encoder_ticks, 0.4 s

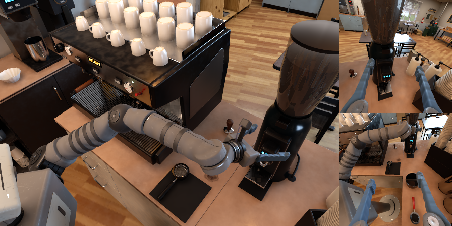R joints 110 55 -31 113 -103 125 -16, 337 -200 1443, 46 63 -63, 79 -61 -2, 124. L joints 121 4 -114 57 -143 81 57, 829 99 1327, 88 32 -36, 34 -94 0, 124. Camera 474 -330 1969, 6 70 -71, 99 -15 -6
3296,2678,1693,3332,872,3468,1868,124,3421,2099,753,2694,421,2967,2694,124

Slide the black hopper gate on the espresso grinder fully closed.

done
